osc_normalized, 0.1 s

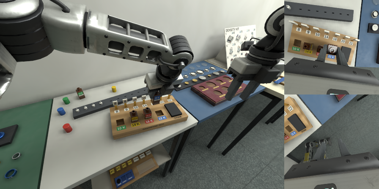R 400 -322 1002, 0 0 -100, 0 -100 0, 40. L 478 -72 954, 39 12 -91, 28 -96 -1, 29. Base. Camera 125 -3 1240, 78 -3 -63, -4 -100 0

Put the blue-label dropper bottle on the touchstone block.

[0.000, 0.000, 0.000, 0.000, 0.000, 0.000, 0.27, -0.020, -0.035, -0.073, 0.004, 0.000, -0.017, 0.56, 0.000, 0.000, 0.000]
